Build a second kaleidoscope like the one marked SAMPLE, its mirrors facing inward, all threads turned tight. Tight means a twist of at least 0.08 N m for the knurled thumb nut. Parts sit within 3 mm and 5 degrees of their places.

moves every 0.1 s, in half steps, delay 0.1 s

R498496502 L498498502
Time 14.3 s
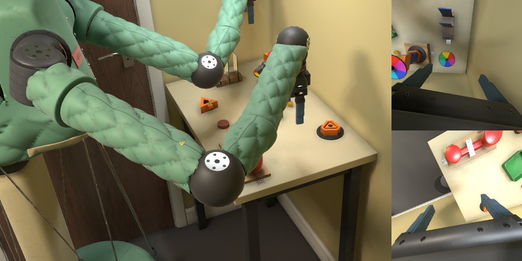C535 R547715566500600500485500599110e488675455 L528711731500600500485500599110e483705624

R498492502 L498494502
R498484502e505492508 L498484502e502488504
R496472502e503478508 L496472502e500472504
R496456502e503464508 L496458502e500458502
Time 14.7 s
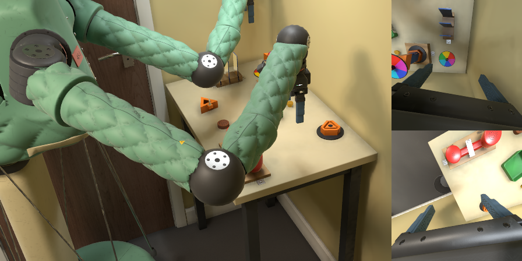C535 R547714565500600500485500599110e488675455 L528709730500600500485500599110e483705624

R496446502e505458508 L496448502e502452504
R498442502e507456508 L496442502e504452506
R498444502e507458510 L498444502e504452506
R498448502e505460508 L498452502e502454504
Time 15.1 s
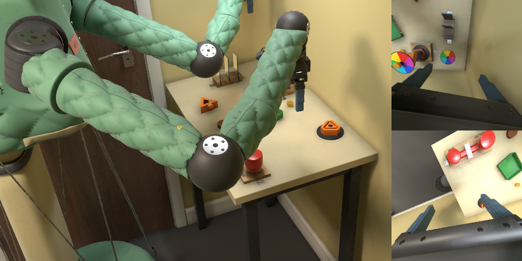C535 R547703565500600500485500599110e488665455 L527699730500600500485500599110e483695624

R498452502e505462508 L498454502e502456504
R498454502e505464508 L498456502e500458504
R496456502e505464508 L498456502e500458504
R496454502e505462508 L496456502e500456504
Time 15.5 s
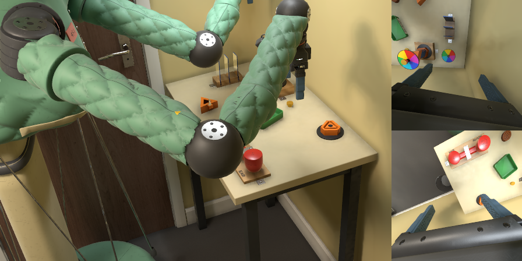C535 R547694565500600500485500599110e488656455 L528690730500600500485500599110e483686625

R498450502e505458508 L496452502e502452504
R498454502e505460508 L496456502e502456504
R498454502e505462510 L498456502e502458504
R496456502e505464510 L498458502e502458504
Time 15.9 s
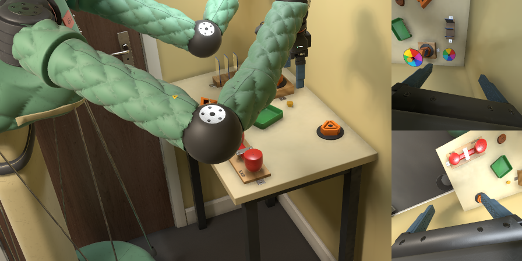C535 R547685565500600500485500599110e488647455 L528681730500600500485500599110e483677624

R498454504e505464510 L498456502e502456504
R496458502e505464510 L496460502e500458504
R498464502e503466508 L496466504e498460502
R496480502e503480508 L496480504e500474502
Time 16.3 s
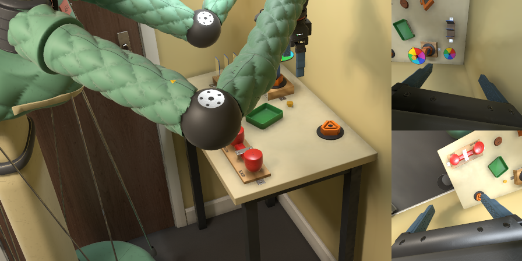C535 R547677565500600500485500599110e488639455 L528673730500600500485500599110e483668624

L498490502e502488504
Le502500506
hold
hold
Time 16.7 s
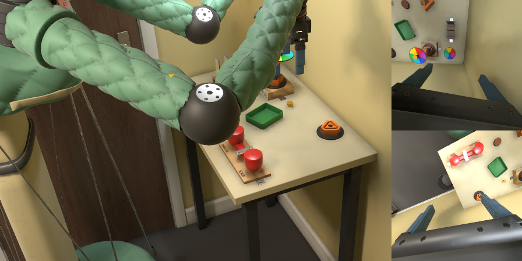C535 R547676565500600500485500599110e488635455 L528671730500600500485500599110e483665624

hold
B500499499
B498494495
B495486489
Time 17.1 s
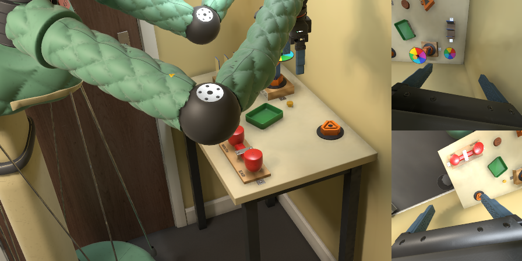C535 R547675565500600500485500599110e488635454 L528671730500600500485500599110e483665624

B492478483
B489471476
B487465471
B484458465
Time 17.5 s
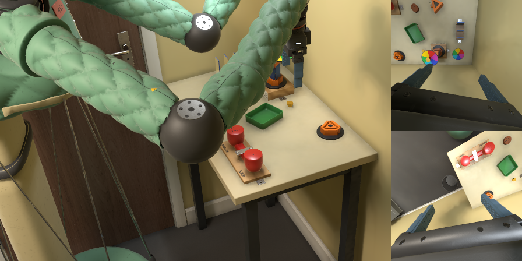C535 R543675545500600500491500600110e479635440 L533671711500600500491500600110e482665609

B482453462
B481450459
B480449457
B479447455
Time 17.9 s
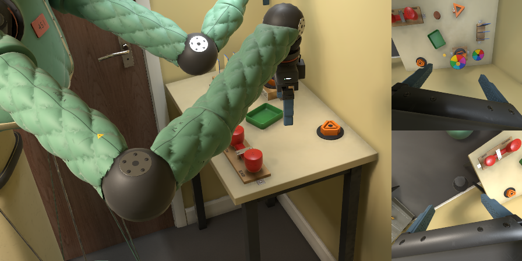C535 R532675504500600500501500600110e458635409 L540671670500600500502500600110e479665577

B479447456
B480448457
B481452459
B483457463
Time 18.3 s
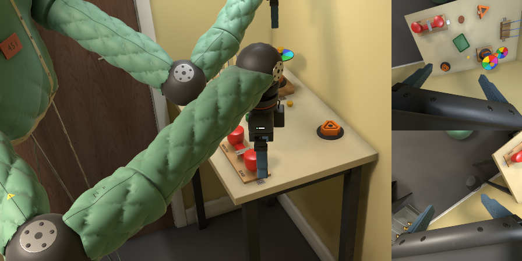C535 R514675461500600500514500599110e429635375 L543671624500600500514500599110e471665540

B485461467
B488467473
B491474479
B493482485
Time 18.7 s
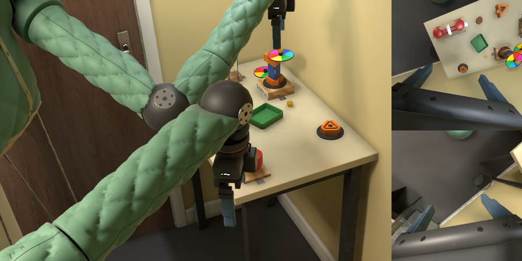C535 R498675432500600500522500597110e406635353 L541671592500600500522500597110e462666513

B496490492
hold
hold
hold
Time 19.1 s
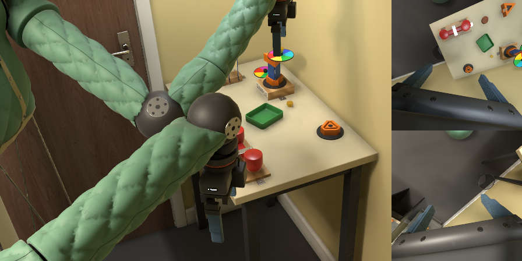C535 R494675425500600500524500597110e398635346 L541671585500600500524500597110e458666505

hold
hold
L502506502500500500468
L513524511
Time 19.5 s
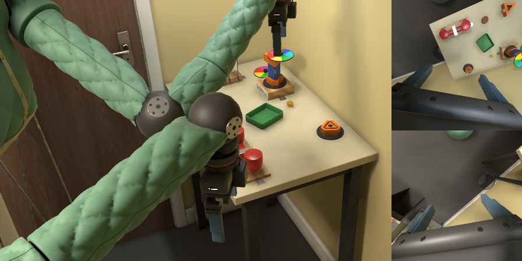C535 R494675425500600500524500597110e397635346 L541671585500600500524500597110e458665504

L529550524500498498500
L542570533
L552584535498498494500
L554588535499496492500
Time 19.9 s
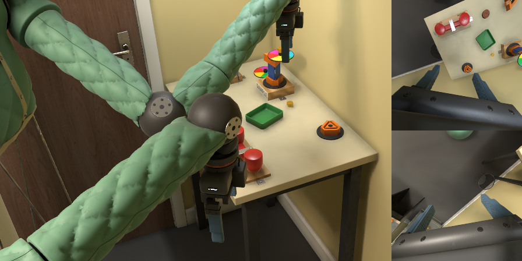C535 R495675425500600500524500597110e397635346 L548683589501600500524500597078e459668508

L554592533499494490500
L554590533499494490500e515518541
L554588533499496490500e517514543
L554588533499496490500
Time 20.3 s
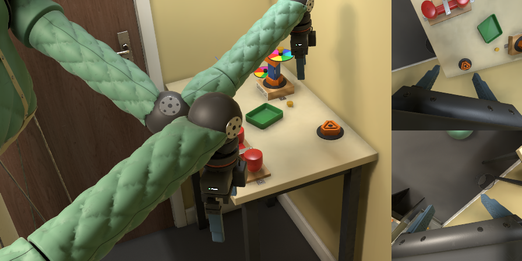C535 R495675425500600500524500597110e397635346 L559702596506600499520499598078e461673516

L554592535499494490500
L554594535497494490500
L554594533497494488500
L554594533499494488500
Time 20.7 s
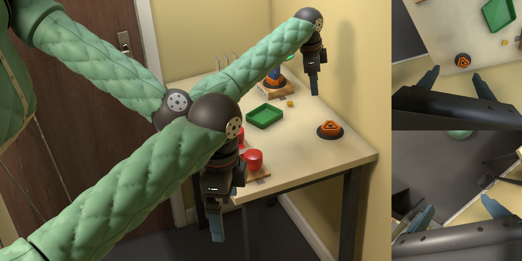C535 R495675425500600500524500597110e397635346 L571721602512599498516500599078e464677525

L550592531499496490500e518514563
L544590529499496492500
L538588526499496492500
L531580520
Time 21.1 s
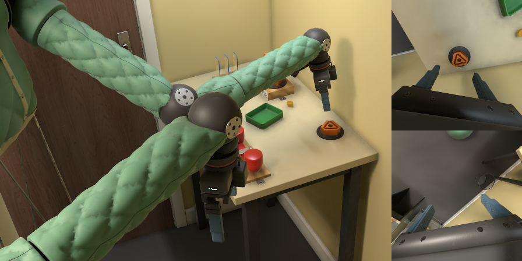C535 R494675425500600500524500597110e397635346 L581740608518598498513500599078e466681536

L519562515
L509550511
L502534504
L500522502
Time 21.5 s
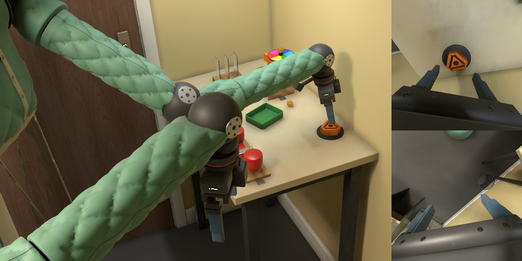C535 R495675425500600500524500597110e397635346 L585753610519598498512500599078e467684545

hold
hold
hold
L498498502
hold
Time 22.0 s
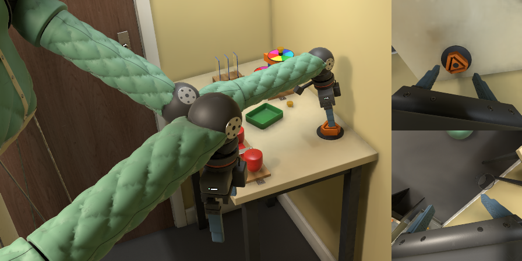C535 R495675425500600500524500597110e397635346 L585755610519598498512500599078e466685546

hold
L496496502
hold
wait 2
L498510502
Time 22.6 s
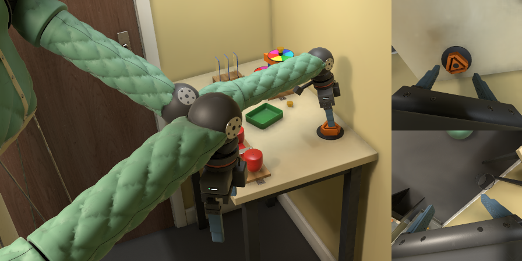C535 R495675425500600500524500597110e397635346 L585755610520598498512500599078e466686545

L498526500498500498500e509498523
L498540500
L500540500
L498534502
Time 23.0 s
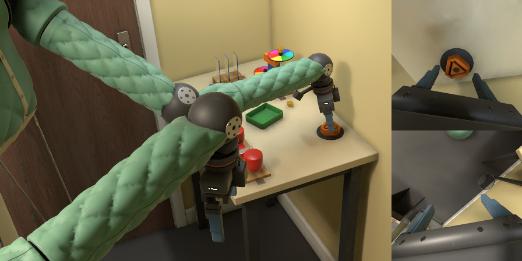C535 R495675425500600500524500597110e397635346 L585761610520598497512500599078e466686546

L498522502
R498496504
hold
hold
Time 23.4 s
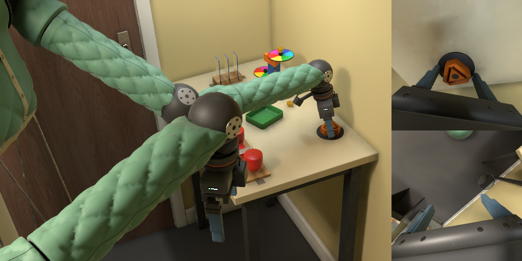C535 R495675425500600500524500597110e397635346 L585766610520598497512500599078e465688549

L498498502500500500460
L498498502500500500460
L498498502500500500460
L498498502500500500460
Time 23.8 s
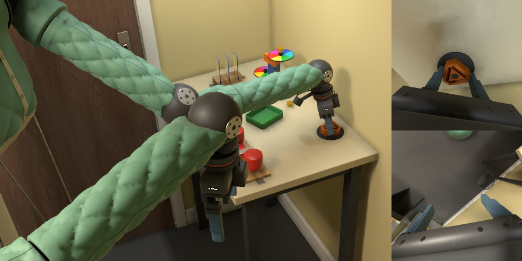C535 R495675425500600500524500597110e397635346 L585766610520598497512500599056e465688549

L498498502500500500490
L498498502500500500490
L498498502500500500490
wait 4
L488490499
L478484497
L468484492
L461486490
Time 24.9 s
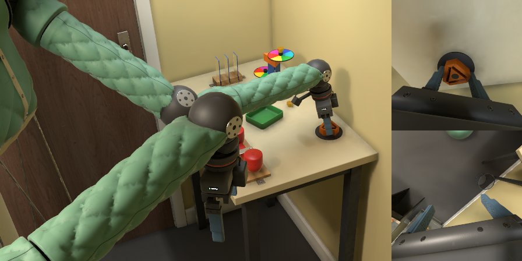C535 R495675425500600500524500597110e397635346 L583765609520598497512500599056e464688546

L461494488
L467500490
L478508495
L486510499
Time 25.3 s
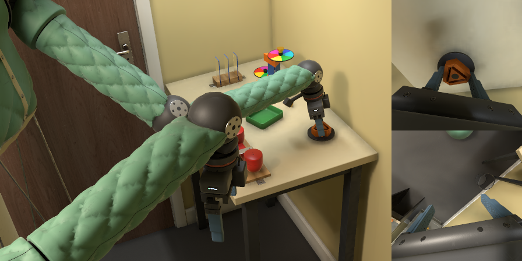C535 R494675425500600500524500597110e397635346 L576764607520598497512500599056e460691539

hold
hold
hold
hold
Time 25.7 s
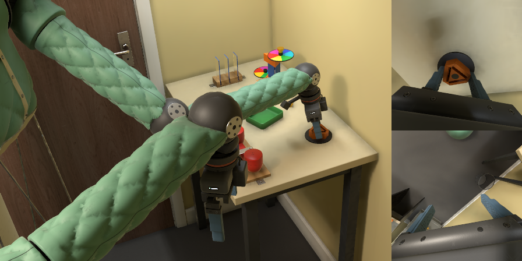C535 R495675425500600500524500597110e397635346 L574766606520598497512500599056e458692539

L498498502500500500516
hold
hold
hold
hold
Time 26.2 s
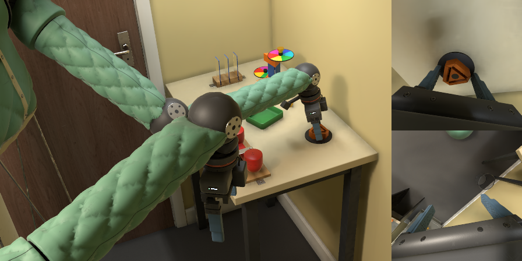C535 R494675425500600500524500597110e397635346 L574766606520598497512500599072e458692539

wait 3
L498484502
L498468502e514484501
L492452505
L481446513
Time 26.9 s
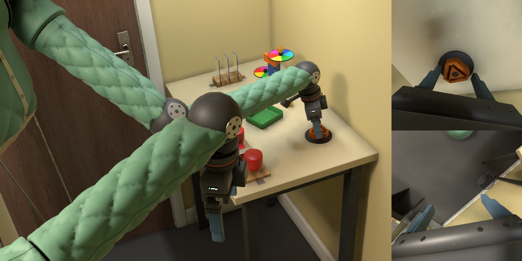C535 R495675425500600500524500597110e397635346 L574763607520598498512500599072e459691537

L456444533502504502500
L430446554502510502460
L411452575506520504460e486522507
L406456586508528506460e485526519
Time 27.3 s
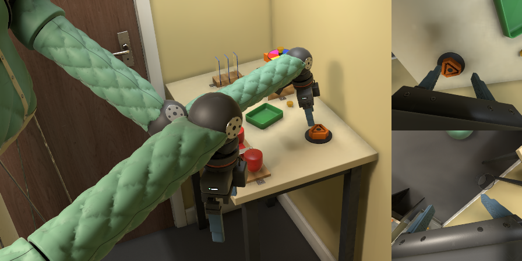C535 R495675425500600500524500597110e397635346 L566752612520598498515499599072e457691534

L408460592509534509460
L412466597509536509480
L415466603509540509500
L419468607509542511500e490538569
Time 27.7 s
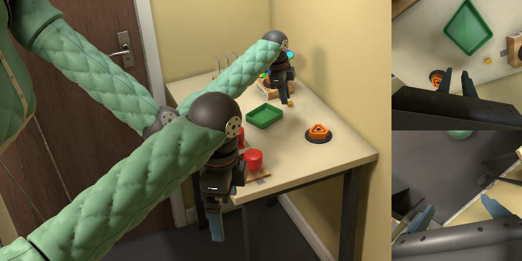C535 R494675425500600500524500597110e397635346 L548744629515599500537494593024e453698538

L423468609509540511500e493534578
L429470610507540510500e493532586
L433472614507540510500e490532596
L436472618507540510500e491528604
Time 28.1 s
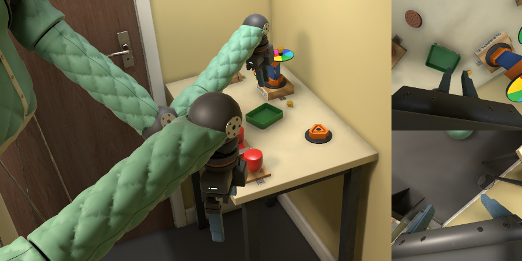C535 R495675425500600500524500597110e397635346 L532738651509600503562492578024e450706553

L442476619505540510500e491522608
L446476623505540510500e489518616
L454478625505540510500e488512620
L460480624503536510500e489504618
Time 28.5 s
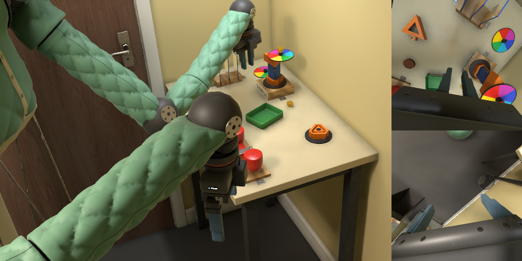C535 R495675426500600500524500597110e397635346 L521733675502600506583494556024e447712575

L466484620503530508500e493496614
L471488614504524506500e495490604
L480498595502516504500
L487502579502508502500
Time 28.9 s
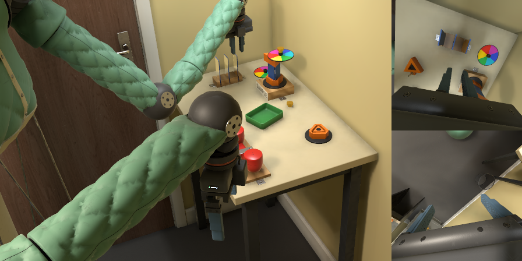C535 R495675426500600500524500597110e397635346 L514730700497600509593499536024e444713598

L493516552
L496524528500502500500
L497524512
L498518502
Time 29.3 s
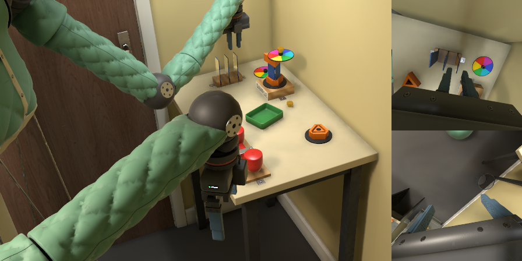C535 R495675426500600500524500597110e397635346 L512734712496600509595501532024e443711609

hold
hold
L498496500
hold
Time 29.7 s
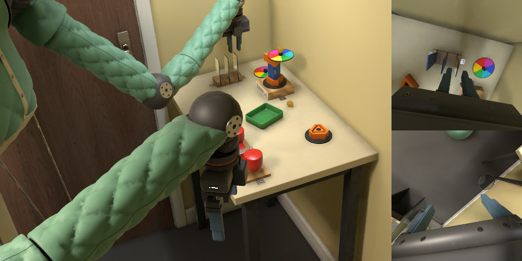C535 R495675426500600500524500597110e397635346 L512737713496600509595500532024e442712609

L496498500502500500500
L496502500506500500500
L494508500512500503500
L494514502514498503500e493508488
L496520502514498503500
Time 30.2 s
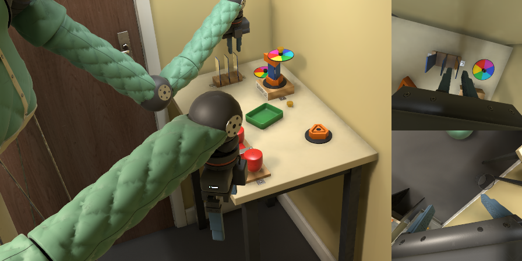C535 R495675426500600500524500597110e397635346 L512738713495599514595500532024e441713608

L498522502
L498526500
L498520500
L498512498
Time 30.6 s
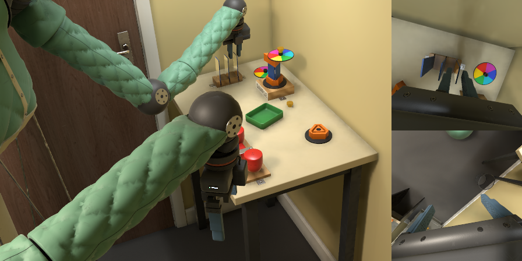C535 R495675426500600500524500597110e397635346 L512744714494598519594499533024e438715607

hold
L496498498
L496496500502500500476
hold
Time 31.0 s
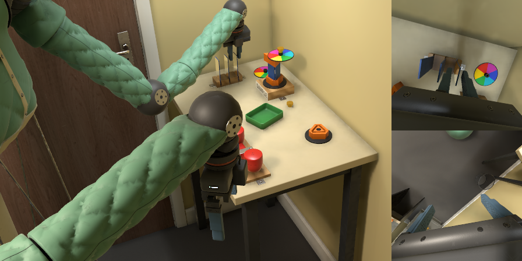C535 R495675426500600500524500597110e397635346 L512745714494598519594499533024e438715607

L498496498500500500500
hold
hold
hold
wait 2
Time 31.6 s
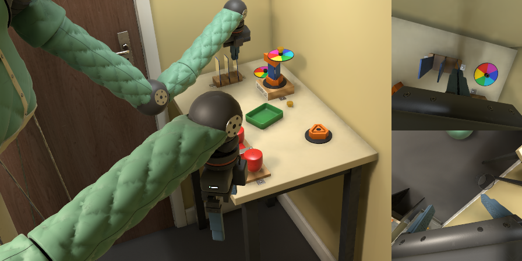C535 R495675426500600500524500597110e397635346 L512745714494598519594500533002e438715607

L498494496
hold
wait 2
L498480498
L498466498
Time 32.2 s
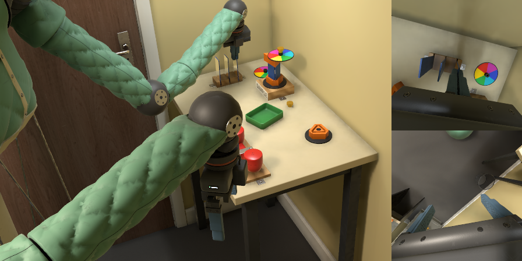C535 R495675426500600500524500597110e397635346 L512745713494598519594500533002e438716606

L498448500
L496440496e522484499
L497438480500498500500
L501448454500494500500
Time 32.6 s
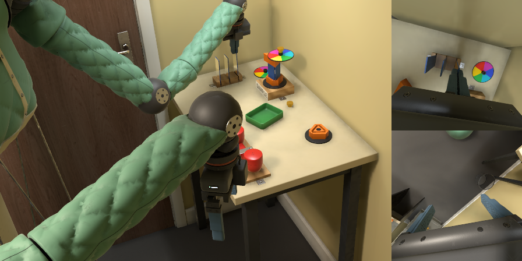C535 R495675426500600500524500597110e397635346 L512737713494598519594499533002e440714607

L507460420498482498500
L513470393496470496500e530494412
L520476379494452494500e545478389
L528480376495438492500e575448360
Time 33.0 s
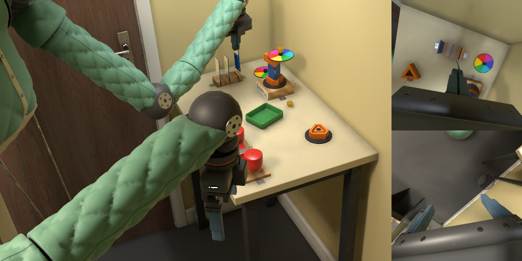C535 R495675426500600500524500597110e397635346 L513729699494598517590498543002e443714595

L531484382494432494500e594416348
L537490384492430496500e581412365
L541490386494426498500e557424391
L543492390494424498500e540436408
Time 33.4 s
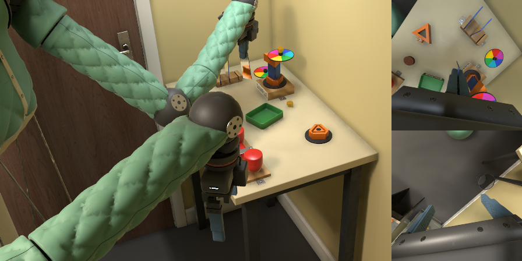C535 R495675426500600500524500597110e397635346 L520726675493599510561497579002e458701567

L549494395494428500500e535438420
L553496395494428500500
L559496397494428502500
L560498400494426504500
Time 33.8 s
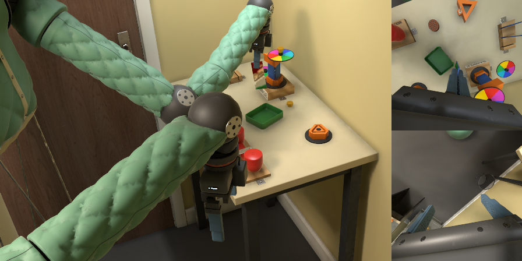C535 R494675425500600500524500597110e397635346 L530725653491600502514500599002e465689549

L566500402496426504500
L568502406496428506500
L574504410496428508500
L578504413496428508500e533434488
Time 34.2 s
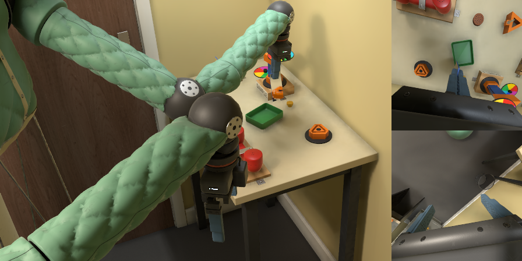C535 R495675425500600500524500597110e397635346 L544726632489599493463502593002e470677539

L577508421498440508500
L579510427498452506500
L570518440498466504500
L561520454498480502500
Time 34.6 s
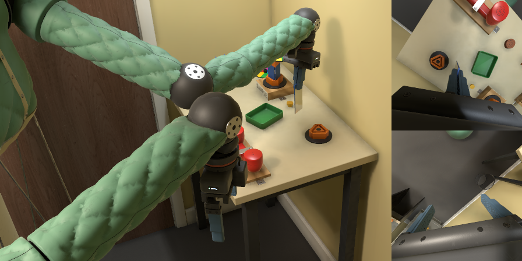C535 R495675425500600500524500597110e397635346 L560728615487598486427500568002e475665536

L544526469500490500500
L525532484
L508530497500498498500
L500520502
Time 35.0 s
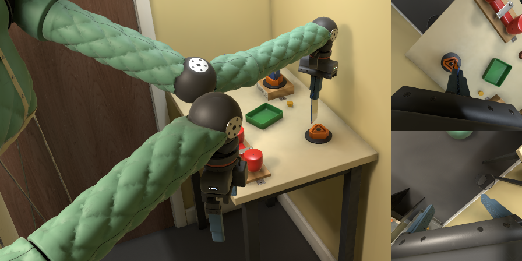C535 R495675425500600500524500597110e397635346 L570734607487598485421499561002e477664539

L498508504
hold
hold
hold
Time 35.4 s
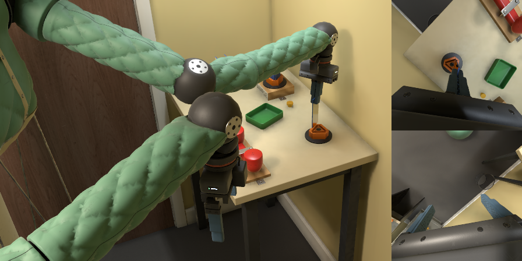C535 R495675425500600500524500597110e397635346 L571736607488598485420500561002e477665540

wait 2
L498500504
L498500506
hold
L498498504
hold
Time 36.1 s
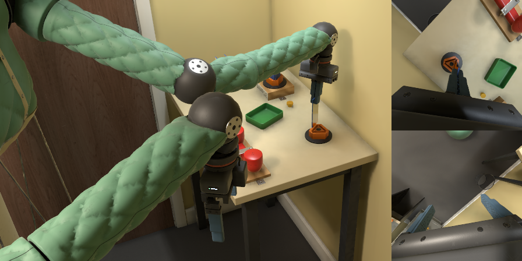C535 R495675425500600500524500597110e397635346 L571737608488598485420500561002e477665540

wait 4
L498500502
L498504500
L496506498
L496508500
L498508500
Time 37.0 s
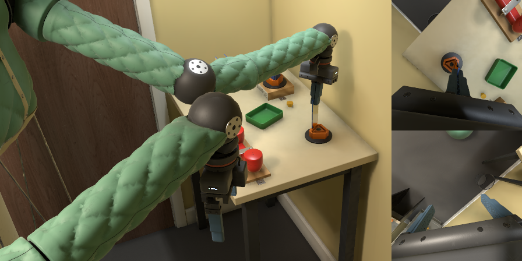C535 R495675425500600500524500597110e397635346 L571738607488598485420500561002e476666540

L498508502
L498508502e511498523
L498508504
L498506502
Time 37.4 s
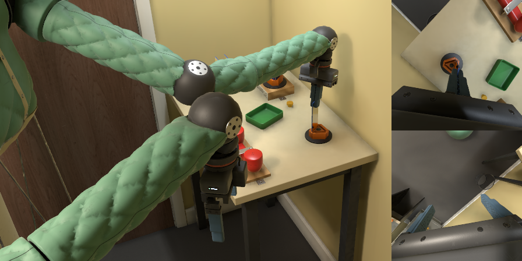C535 R495675425500600500524500597110e397635346 L571740607488598485420500561002e476666540

L498508502
L498508502
L498508504
L498508502
